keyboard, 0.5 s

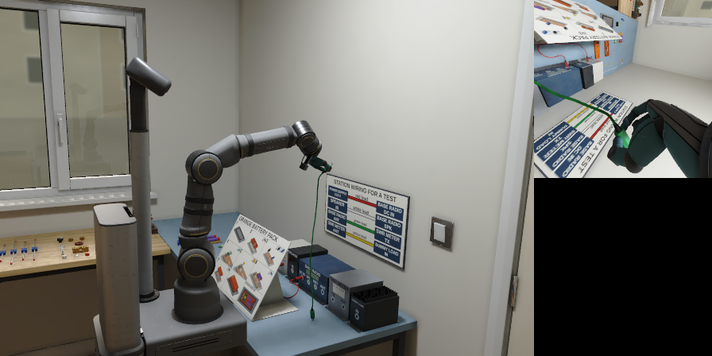R 207 234 1447, 77 58 24, -37 11 92, 5, tips 16 26 90, 17 49 91, 6 38 53. Base. Camera 760, 0 18 98, 100 -2 0

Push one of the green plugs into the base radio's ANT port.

> d7 f27 s25 k1 j2 x5
